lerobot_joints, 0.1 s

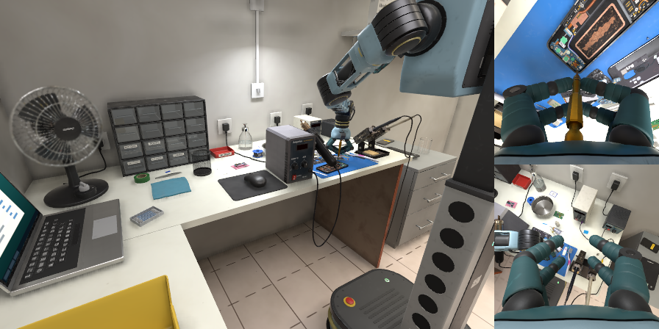R joints 74 80 -59 134 79 -68 121, 470 -222 1168, 58 27 -77, 42 -91 0, 35, tips 19 -26 131, 19 26 131, -19 26 131, -19 -26 131. L joints 55 -4 -89 53 -121 72 110, 453 -47 789, 0 0 -100, 65 76 0, 4, tips 19 10 109, 19 -10 109, -19 -6 108, -19 6 108. Torso joints 785. Base. Camera -353 844 1214, 82 -41 -39, -46 -89 -2
{"right_j1.pos": 73.6, "right_j2.pos": 80.1, "right_j3.pos": -58.7, "right_j4.pos": 133.8, "right_j5.pos": 79.0, "right_j6.pos": -67.8, "right_j7.pos": 120.7, "right_grip.pos": 31, "right_thumb_x.pos": 18.6, "right_thumb_y.pos": -25.5, "right_thumb_z.pos": 131.0, "right_index_x.pos": 18.6, "right_index_y.pos": 25.5, "right_index_z.pos": 131.0, "right_middle_x.pos": -18.6, "right_middle_y.pos": 25.6, "right_middle_z.pos": 130.9, "right_ring_x.pos": -18.6, "right_ring_y.pos": -26.0, "right_ring_z.pos": 130.9, "left_j1.pos": 54.7, "left_j2.pos": -3.5, "left_j3.pos": -88.8, "left_j4.pos": 52.7, "left_j5.pos": -120.9, "left_j6.pos": 72.1, "left_j7.pos": 109.9, "left_grip.pos": 4, "left_thumb_x.pos": 18.6, "left_thumb_y.pos": 10.2, "left_thumb_z.pos": 108.9, "left_index_x.pos": 18.6, "left_index_y.pos": -10.3, "left_index_z.pos": 109.4, "left_middle_x.pos": -18.6, "left_middle_y.pos": -5.6, "left_middle_z.pos": 107.8, "left_ring_x.pos": -18.6, "left_ring_y.pos": 5.8, "left_ring_z.pos": 107.6, "t1.pos": 785.2, "forward.pos": 0.0, "left.pos": 0.0, "turn_left.pos": 0.0}

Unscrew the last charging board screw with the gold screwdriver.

{"right_j1.pos": 73.6, "right_j2.pos": 80.2, "right_j3.pos": -58.7, "right_j4.pos": 133.8, "right_j5.pos": 79.0, "right_j6.pos": -67.7, "right_j7.pos": 120.7, "right_grip.pos": 31, "right_thumb_x.pos": 18.6, "right_thumb_y.pos": -25.3, "right_thumb_z.pos": 130.9, "right_index_x.pos": 18.6, "right_index_y.pos": 25.6, "right_index_z.pos": 130.9, "right_middle_x.pos": -18.6, "right_middle_y.pos": 25.6, "right_middle_z.pos": 131.0, "right_ring_x.pos": -18.6, "right_ring_y.pos": -26.7, "right_ring_z.pos": 130.8, "left_j1.pos": 52.0, "left_j2.pos": -2.4, "left_j3.pos": -83.4, "left_j4.pos": 53.0, "left_j5.pos": -125.5, "left_j6.pos": 73.9, "left_j7.pos": 139.4, "left_grip.pos": 0, "left_thumb_x.pos": 18.6, "left_thumb_y.pos": 5.0, "left_thumb_z.pos": 105.3, "left_index_x.pos": 18.6, "left_index_y.pos": -2.1, "left_index_z.pos": 104.1, "left_middle_x.pos": -18.6, "left_middle_y.pos": -0.5, "left_middle_z.pos": 103.9, "left_ring_x.pos": -18.6, "left_ring_y.pos": 0.6, "left_ring_z.pos": 103.7, "t1.pos": 784.9, "forward.pos": 0.1, "left.pos": 0.0, "turn_left.pos": 0.0}
